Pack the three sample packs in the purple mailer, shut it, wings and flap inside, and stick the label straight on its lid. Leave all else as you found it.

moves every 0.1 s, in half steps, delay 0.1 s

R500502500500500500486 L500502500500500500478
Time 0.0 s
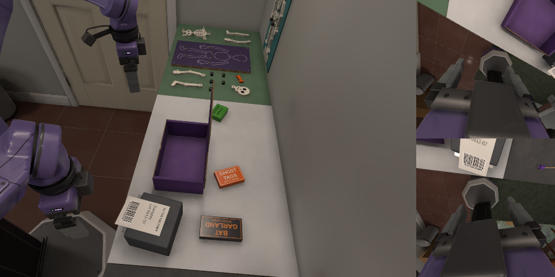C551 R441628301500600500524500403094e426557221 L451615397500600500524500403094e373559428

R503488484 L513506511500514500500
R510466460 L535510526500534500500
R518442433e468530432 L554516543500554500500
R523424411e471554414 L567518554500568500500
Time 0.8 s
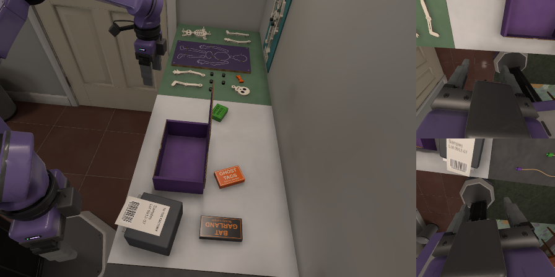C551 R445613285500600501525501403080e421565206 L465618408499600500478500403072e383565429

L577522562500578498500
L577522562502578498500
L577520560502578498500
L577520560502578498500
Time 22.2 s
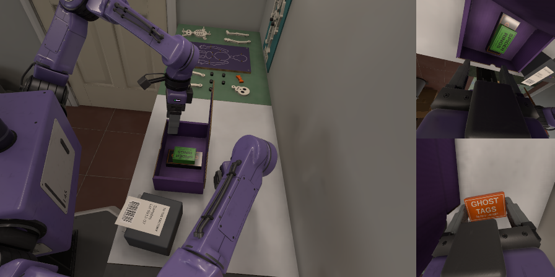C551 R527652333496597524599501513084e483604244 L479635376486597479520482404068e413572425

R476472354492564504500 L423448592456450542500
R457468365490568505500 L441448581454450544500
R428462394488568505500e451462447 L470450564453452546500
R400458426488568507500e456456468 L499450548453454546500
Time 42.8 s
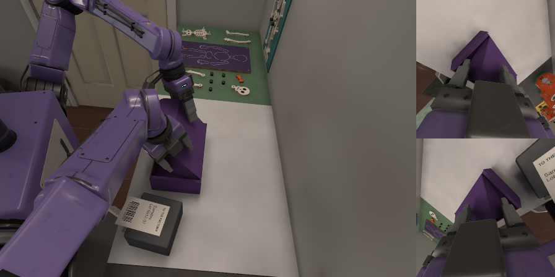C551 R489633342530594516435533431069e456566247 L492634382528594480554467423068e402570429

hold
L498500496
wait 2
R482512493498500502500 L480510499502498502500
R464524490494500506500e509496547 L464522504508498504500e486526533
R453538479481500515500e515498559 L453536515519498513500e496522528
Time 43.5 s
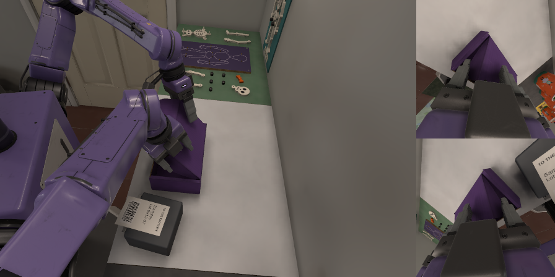C551 R489634342530594516435532431069e456566247 L492634382528594481555468423068e402570429

R450548471471500524500 L453546525533498522500e512510509
R456554464462500532500 L458552534543498526500
R462552464460500534500 L466550534545500528500
R472538470469500526500 L475536525533500522500
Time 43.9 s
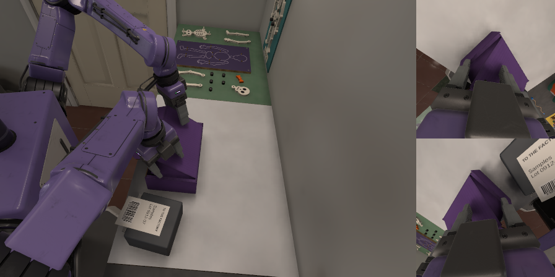C551 R482640339521598505433518428068e457566251 L485640386520598493557482420068e402570428

R485518479 L487516513
R503482488 L504480504
R523448491e502498532 L522444497504500502500
R545414490500498500500e501498526 L538410494
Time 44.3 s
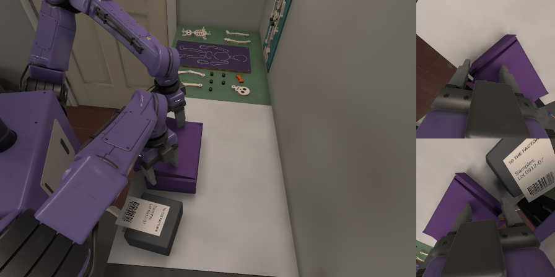C551 R479644336510599492432501427068e459566256 L482644389511599506558499419068e405567423

R563398489504492498500e505500524 L546388493498504500500
R577406490510476497500e517512513 L522376493488518499500
R585422491516460495500e532524502 L488374495474530499500e475534559
R586438497522446493500e546538497 L447380487464540498500e459562598
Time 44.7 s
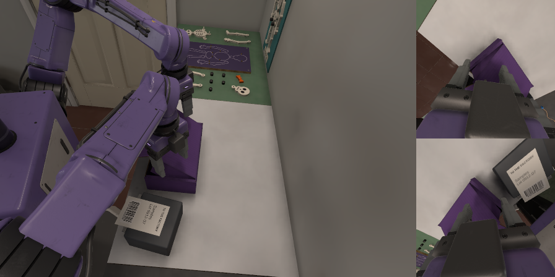C551 R485632336510599492433501426068e458566253 L487631389510599507558500418068e406565419

R586446507524440493500e552546503 L417392475456544496500e455586618
R580446532528436494500e557546525 L396418454454538493500e451598618
R575448556530438496500e559546551 L387446434453532489500e450604609
R562458578534438496500 L382476415453528485500e447604595
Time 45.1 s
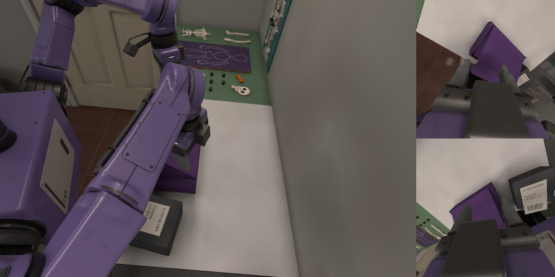C551 R500620337512599509460513409068e464573247 L478612386511598483538480410068e400573432

R545478587534436498500 L385502406455528482500e443606585
R525506586534436498500 L397534402457532476500
R508532579532434498500 L415560403462538468500
R494552572532434498500 L438572417468538466500
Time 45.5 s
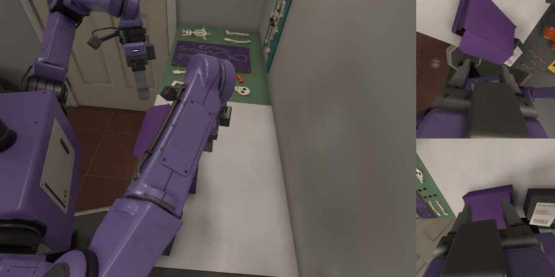C551 R508615350507596529491529405068e472580252 L462610374515590459522456413068e392585444

R486564567530434498500 L458570432476534469500
R483570563530434498500e551582559 L474552455485524477500
R483570559530434498500e547586561
R481568555530436498500e541586562
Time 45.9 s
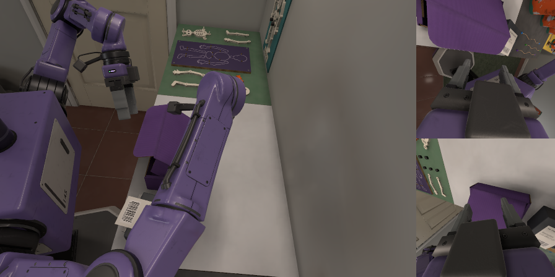C551 R507623361495590544524543413068e479590254 L454620363520580443498442418068e387597450

R483560547526444497500e532576568
R486544531518460497500
hold
hold
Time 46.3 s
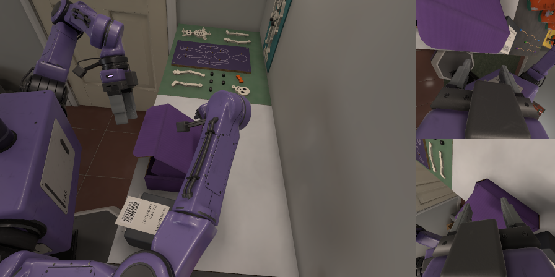C551 R505633369481583552549554431068e485602258 L453621362521579442495441419068e387598451

hold
R498502496502500500500
hold
hold
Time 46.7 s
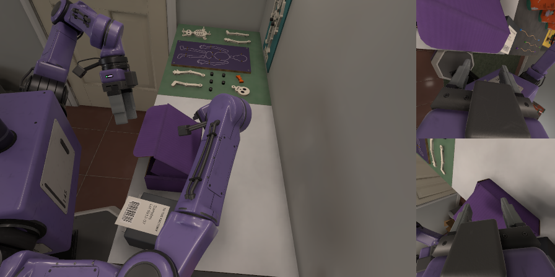C551 R505634370479582553552555434068e485604259 L453621362521579442495441419068e387598451

hold
hold
L500500494
L502500494
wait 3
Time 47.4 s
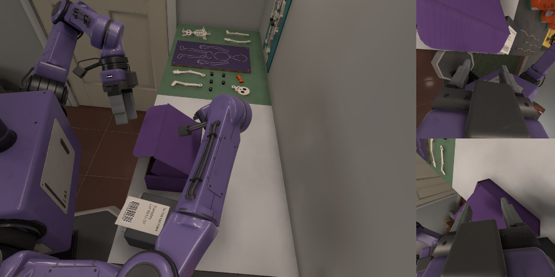C551 R505634370479582553551555434068e485604258 L453621362521579442495441419068e387598451

hold
R490520497500500500522 L500500496500500500460
R482538499 L502504496500500500460
R476556499 L520518495500500500460
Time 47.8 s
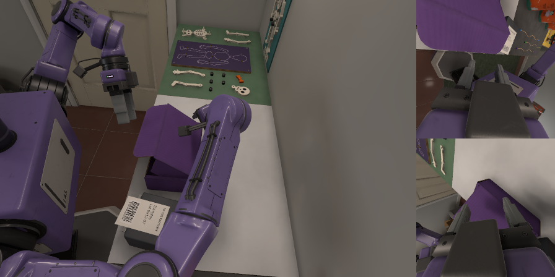C551 R505635370479582553552555434089e485604258 L453621362521579442495441419033e387598451

R474560499 L540536494500500500472
R478558497 L552552495
R484550495e508524532 L554560495
R488534495 L546558495
